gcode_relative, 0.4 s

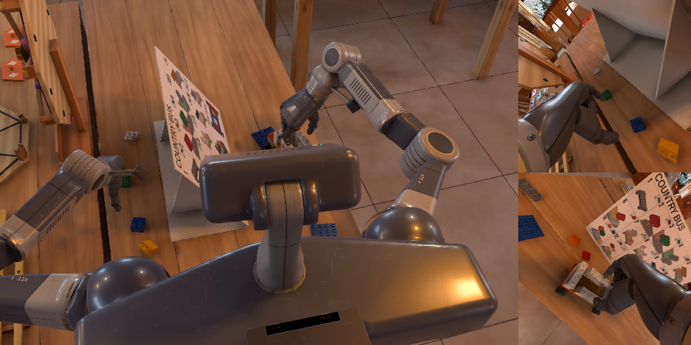R 593 -193 128, 16 -7 -98, -28 95 -12, 29, tips 15 16 124, 15 77 125, 6 43 75, -10 40 66, -22 39 60. L 523 258 112, 0 0 -100, -98 18 0, 48, tips 15 -3 124, 15 -90 125, 6 -43 74, -10 -40 66, -21 -39 59. Base. Camera -319 101 1129, 63 -13 -77, -21 -98 0

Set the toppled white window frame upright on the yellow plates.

T1 G91 G1 X-2.2 Y9.1 Z-2.8 A2.2 B1.5 C-0.3 S20.6
T1 M100 (thumb) 0.0 5.6 -0.2
T1 M100 (index) 0.0 -6.2 0.0
T2 G91 G1 X0.0 Y0.0 Z0.0 A0.0 B0.0 C0.0 S48.8
